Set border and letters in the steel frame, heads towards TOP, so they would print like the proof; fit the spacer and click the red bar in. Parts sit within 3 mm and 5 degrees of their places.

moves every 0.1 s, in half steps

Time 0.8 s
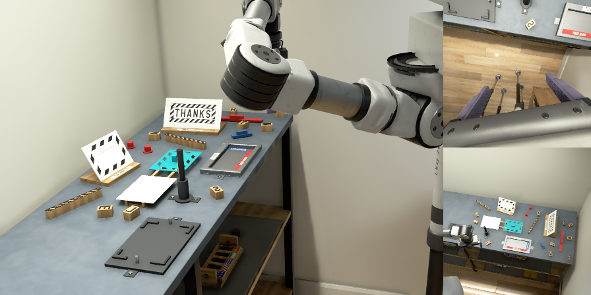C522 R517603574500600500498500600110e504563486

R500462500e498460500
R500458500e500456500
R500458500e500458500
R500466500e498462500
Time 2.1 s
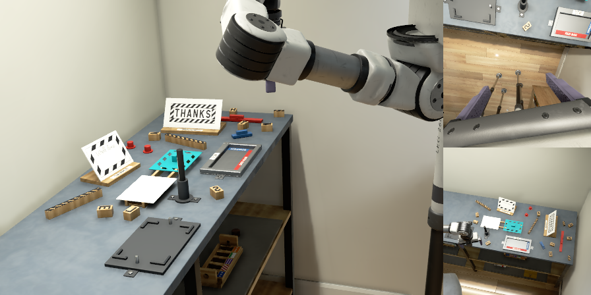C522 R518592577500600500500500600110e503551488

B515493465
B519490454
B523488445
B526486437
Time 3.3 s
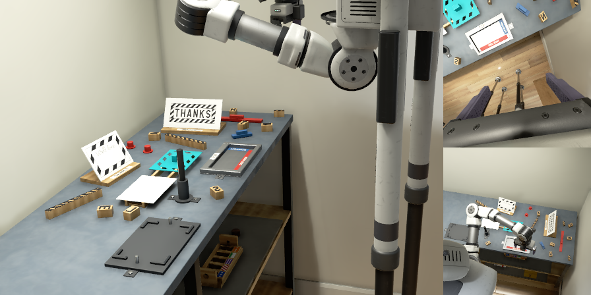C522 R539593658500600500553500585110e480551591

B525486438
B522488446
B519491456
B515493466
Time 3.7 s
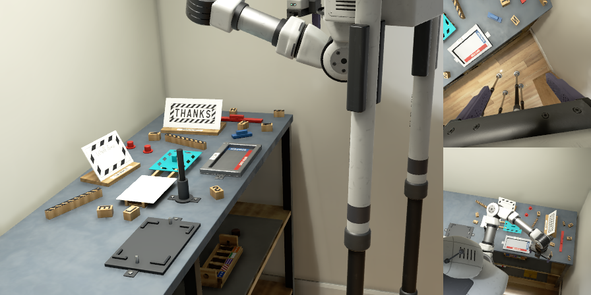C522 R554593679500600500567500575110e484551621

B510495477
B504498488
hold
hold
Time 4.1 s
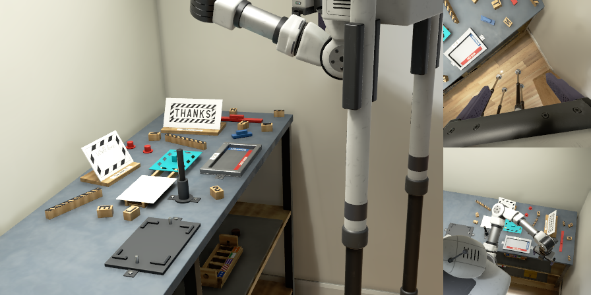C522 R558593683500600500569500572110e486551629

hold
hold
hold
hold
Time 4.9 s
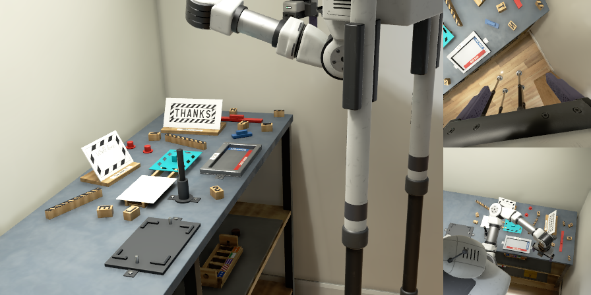C522 R549597683500600500569500573110e484555625

R381578510500496500500
R373588509500496500462
R369592509500496500500
R369594509500496502472
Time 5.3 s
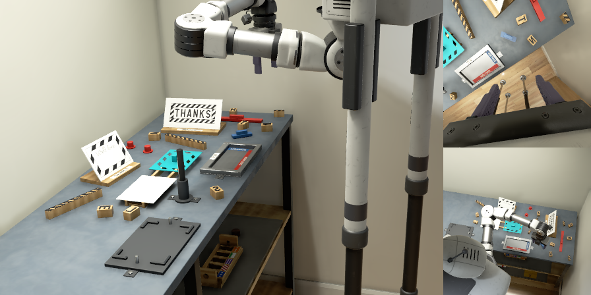C522 R522615686501600500567499575065e476569611

R369594511
R369594511500498502480
R369594511500496500500
R369594511502496500485
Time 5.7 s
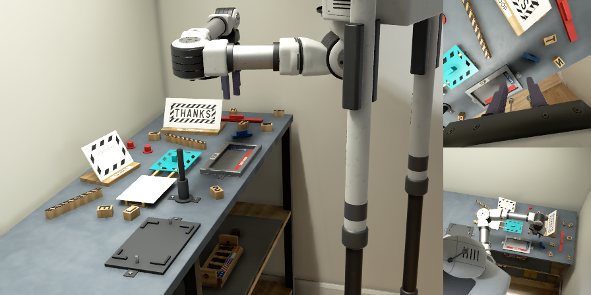C522 R496635688501600500565500576031e474580601

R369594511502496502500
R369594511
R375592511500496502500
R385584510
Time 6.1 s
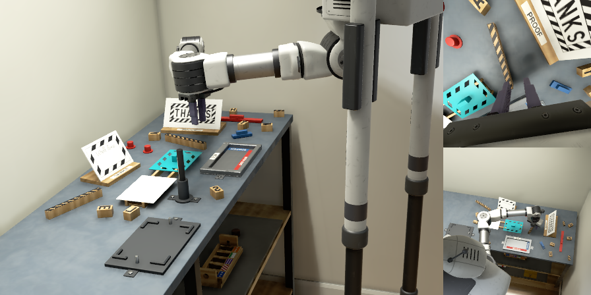C522 R472652690501600500563500578026e474589599

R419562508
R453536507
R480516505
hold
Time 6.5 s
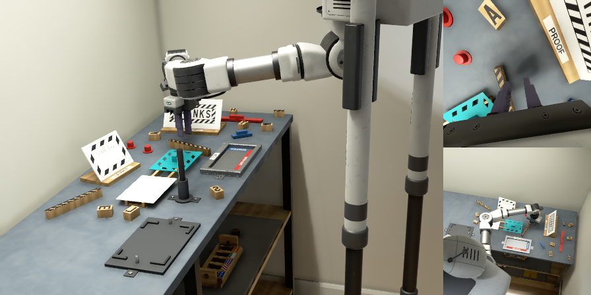C522 R460661691501600500563500578026e475593602

hold
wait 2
R498490494
R495482486
R488484471
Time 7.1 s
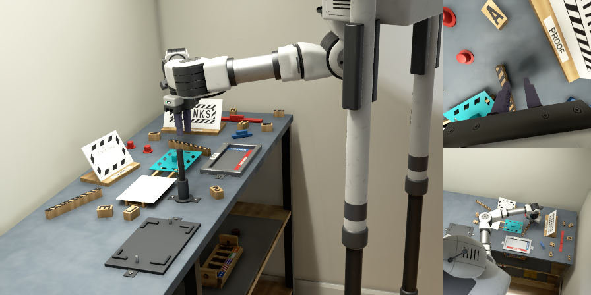C522 R460659690500600500563500578026e474592600

R483494461500502500500
R484510465
R492518477500502500500
R497514492
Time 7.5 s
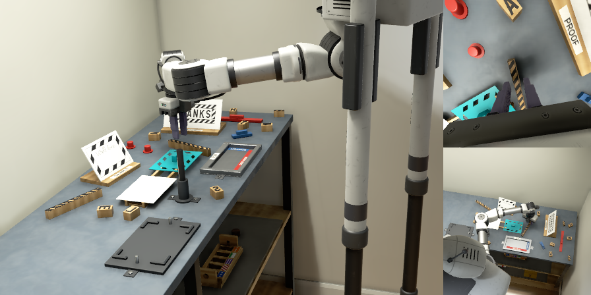C522 R457660683500600500564500577026e474593594

R498504498
hold
hold
R502490498
R504482496
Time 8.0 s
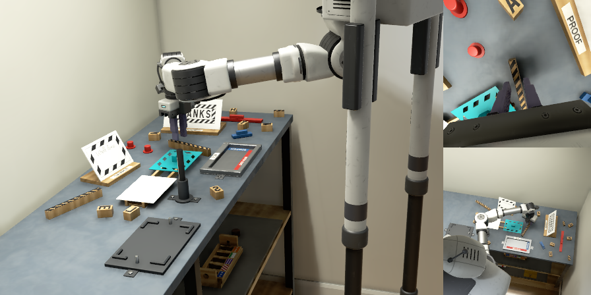C522 R457660683500600500564500577026e474592594

R506486494
R511496493
R509510493
R504518494
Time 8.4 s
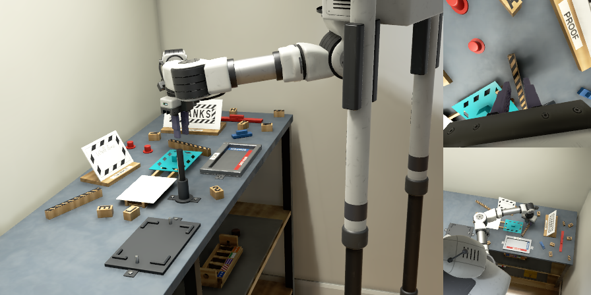C522 R459659682500600500564500577026e474592592

R502516498
R502506498
hold
hold
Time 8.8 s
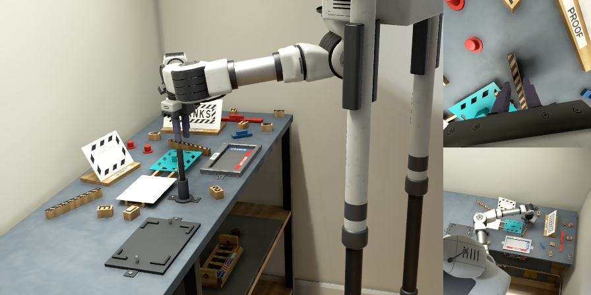C522 R459661681500600500564500577026e474593592

R500508500
R500516500
R500520500500502500500
R498520500
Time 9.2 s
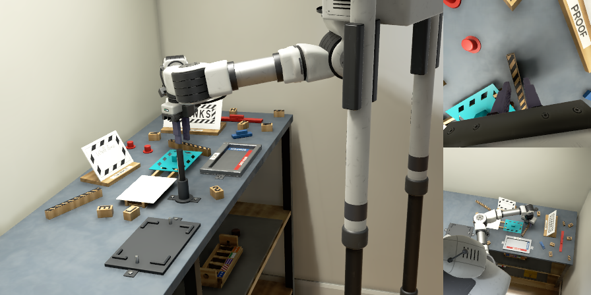C522 R459663681500600500564500577026e474594592

R498516500
R500510500
R500504500
R500502500
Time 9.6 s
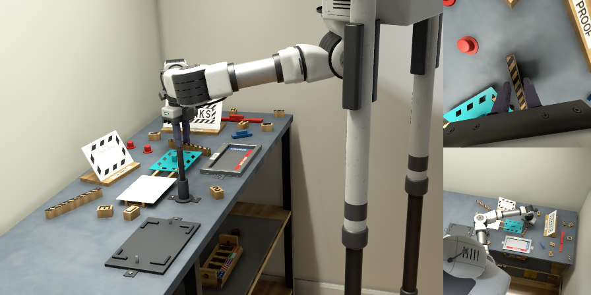C522 R459666681500600500564500577026e475595592

R500500500500500500474
R500500500
hold
hold
hold
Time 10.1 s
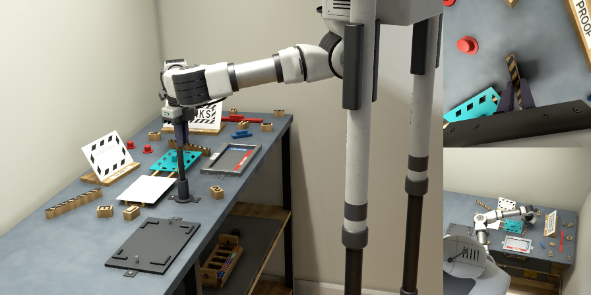C522 R459666681500600500564500577013e475595592

hold
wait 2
R500490500e500502500
R502476498500498500500
R509454493500486500500
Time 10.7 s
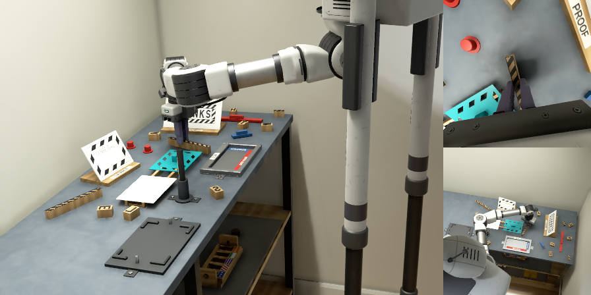C522 R459663681500600500563500577013e475595592

R515440481500468500500
R528452466500442500500
R540474451500420500500
R548492443500408500500e508508442
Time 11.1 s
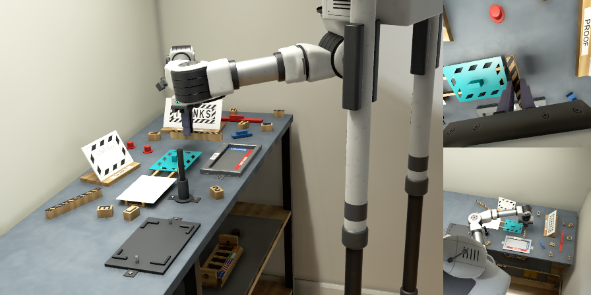C522 R466654673499600501523500597013e475591584

R548498441500404500500e512518439
R550500441500402498500
R548500441500402498500
R550500441498402498500
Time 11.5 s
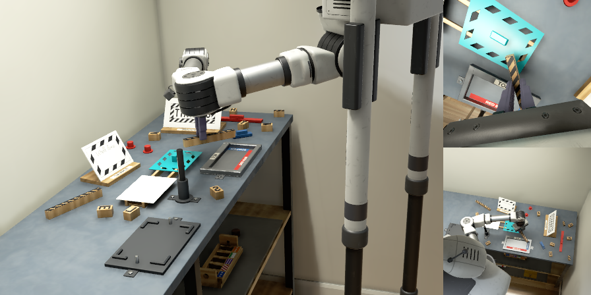C522 R476654661499600501455499589013e478594571

R548502441498402500500
R546514443498406500500e524528446
R542524449500414500500
R531530464500440500500
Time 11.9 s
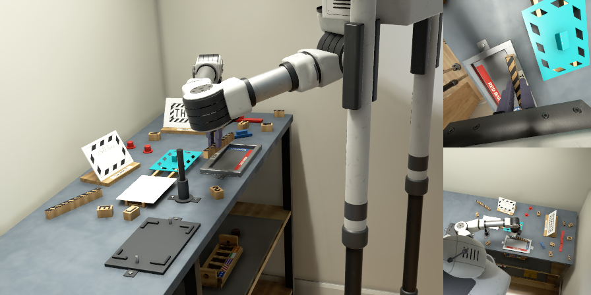C522 R485657649499600500411499545013e482599560

R518528479500466500500
R509518493500484498500
R502506498
R500500500500500500500
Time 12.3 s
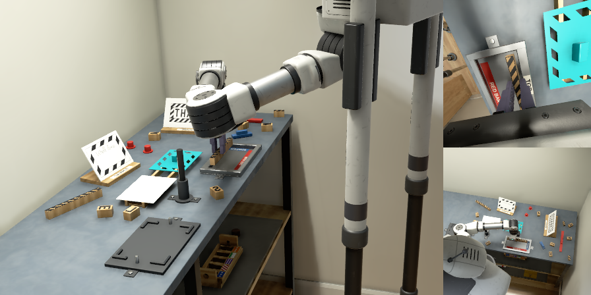C522 R486661648500600500406500535013e484602557

hold
R500500500
R500504502500498500500
R500508502
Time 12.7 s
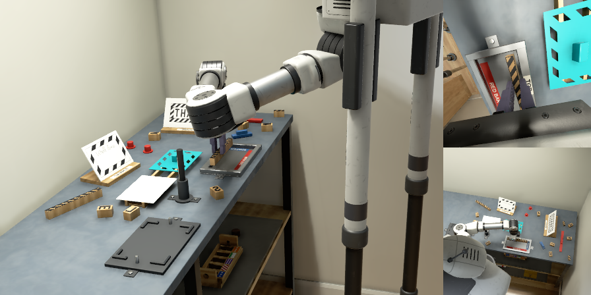C522 R486661648500600500406500535013e484602557

R498510502
R498510500
R498510498
R496510498
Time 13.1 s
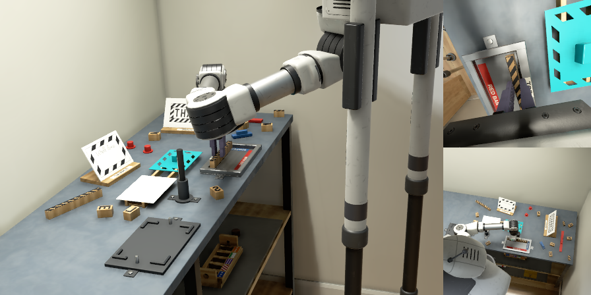C522 R486663648500600500406500535013e484602557

R494508498
R494508498
R496506498
R498506500500498500510
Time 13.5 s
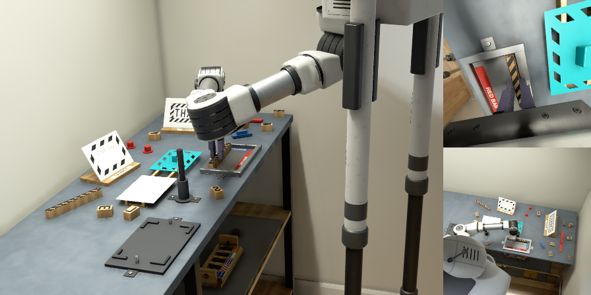C522 R485665647500600500406500535013e485603556

R498504500500498500508
hold
hold
hold
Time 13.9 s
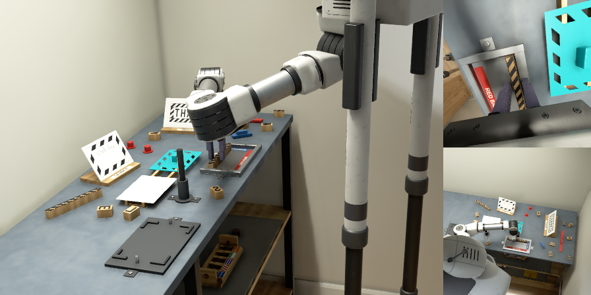C522 R485665647500600500406500535021e485603556

hold
hold
hold
R500488500
R502476502500502500500
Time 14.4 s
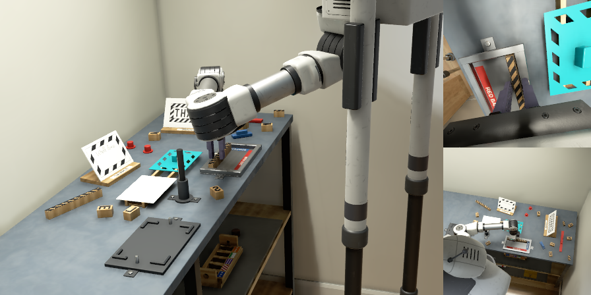C522 R485664647500600500406500534021e485603556

R509466517502506500500
R519466537506514498505e486494525
R535476569510526495500e480508551
R552492594513538493500e477520575
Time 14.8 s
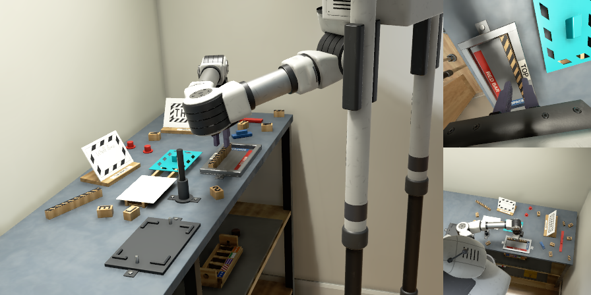C522 R489658655502600504410500544021e482602562

R560500611515544491500
R564500615515546489500
R566500615515546487500
R566500615513546487500
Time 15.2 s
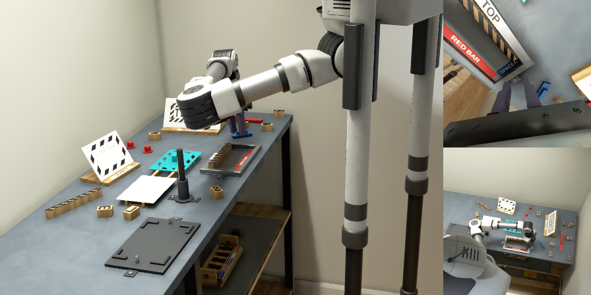C522 R504658681514598512432501573026e477605582

R566500615513544485500e498520610
R566500613513544485500e506520611
R566500613511546485500e514518615
R566498611509546483500
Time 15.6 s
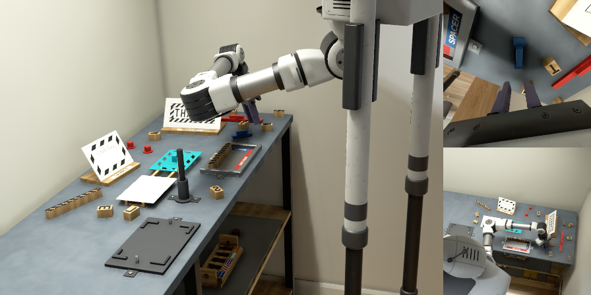C522 R518658704529595512460501591026e478609606

R566498611507546482500
R564498609507544482500
R564498609505544482500
R563500607503544482500
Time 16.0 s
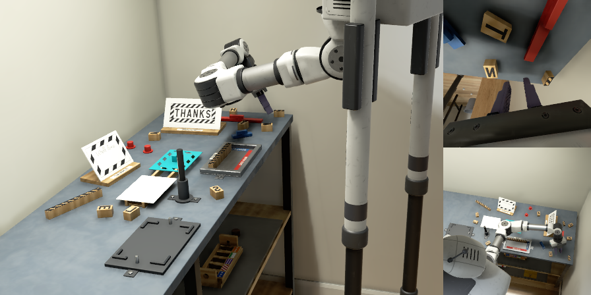C522 R532657727544590503491501600026e486609632

R561502603501544482500
R554504592501540484500
R538510565501528490500
R520516535500514494500
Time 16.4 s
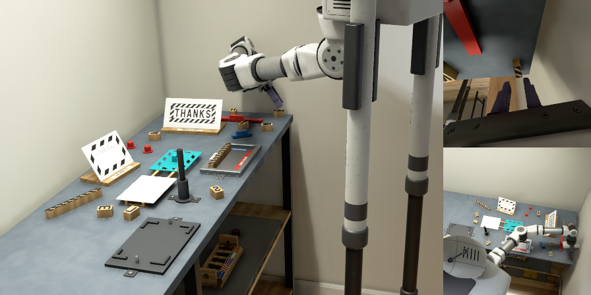C522 R542659742551585492515501599026e503606657

R505512514
hold
hold
hold
R498508500
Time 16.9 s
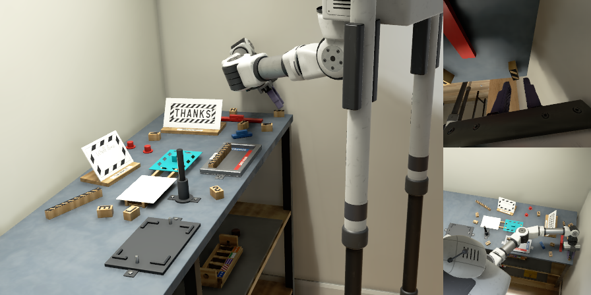C522 R542660744552585491517500599026e505606659

R496516498
R496522498
R496520498500502500500
R496516500
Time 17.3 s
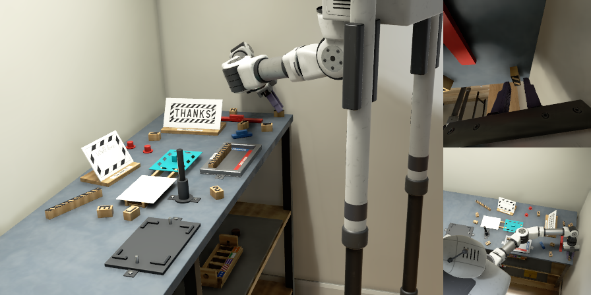C522 R542664744552585491517500599026e506608659

R498510500
hold
hold
R500500500500500500474
hold
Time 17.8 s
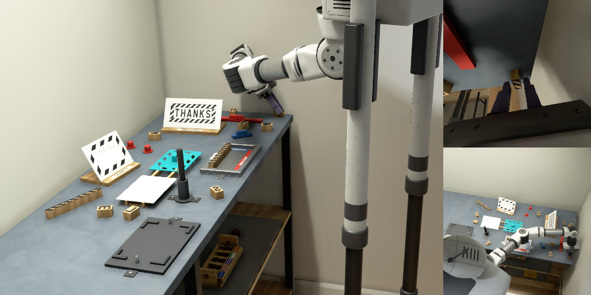C522 R541665744552585491517500598026e506608659

hold
hold
hold
hold
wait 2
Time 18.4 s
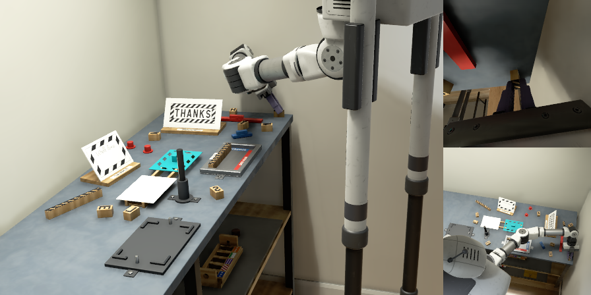C522 R541665744552585490517500598013e506608659

R497490490
R490478475500502500500
R474458446
R460444415500504500500
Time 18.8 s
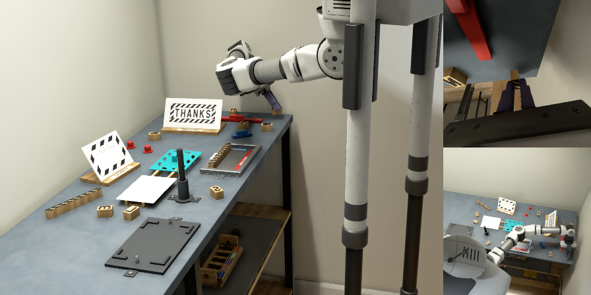C522 R538659736552585490518500598013e501608654

R449454394498506500500
R446474386498508500500
R446492382498506498500e447522394
R444498382498506498500e456522391
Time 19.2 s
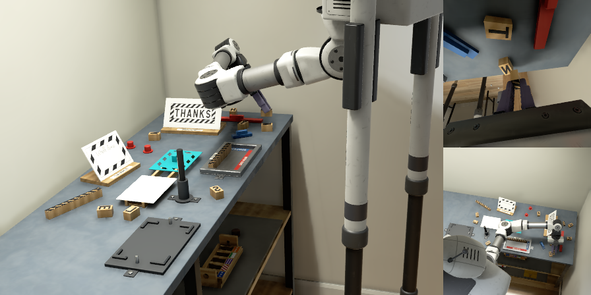C522 R527654713552585488522500597013e487610633

R444500382498506498500e464518389
R444500382498508500500e472514392
R446500382498508500500e474500390
R446500382500506500500e474478388
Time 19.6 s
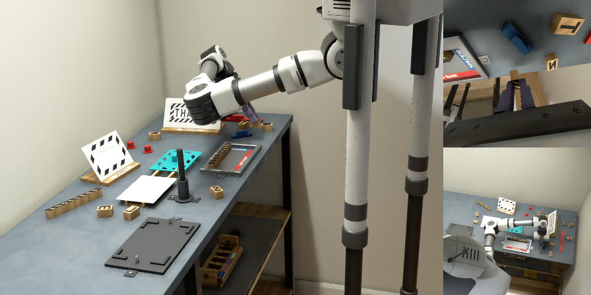C522 R515654689551585486527500596013e480612610

R444500382500506500500e480470386
R444498382498506500500e486458389
R444500382498508500500e494460391
R444500382e500452392
